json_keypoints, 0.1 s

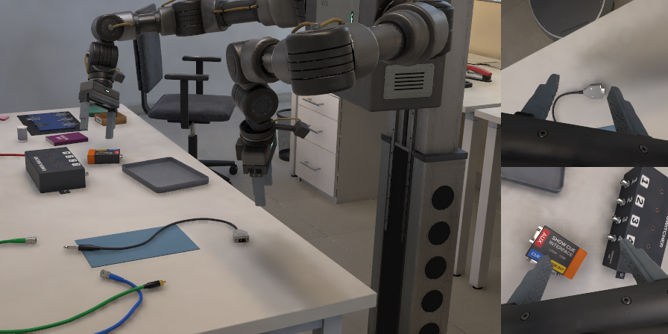R 609 -443 92, 18 47 -86, 74 51 43, 88. L 365 184 113, -19 -20 -96, 50 82 -27, 64. Base. Camera 872 1525 621, -32 -90 -31, -94 33 2
{"right": {"points": [587.0, -498.9, 195.7, 568.9, -470.4, 68.5, 648.7, -414.8, 115.5]}, "left": {"points": [386.9, 208.2, 228.0, 385.4, 218.3, 101.4, 343.7, 149.5, 123.9]}, "base": [0.0, 0.0, 0.000]}

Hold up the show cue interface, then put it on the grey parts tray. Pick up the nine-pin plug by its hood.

{"right": {"points": [596.9, -494.0, 196.5, 578.4, -485.2, 66.5, 647.9, -412.8, 106.4]}, "left": {"points": [392.6, 188.2, 221.8, 403.7, 205.6, 96.4, 342.7, 150.4, 111.2]}, "base": [0.1, 0.0, 0.000]}
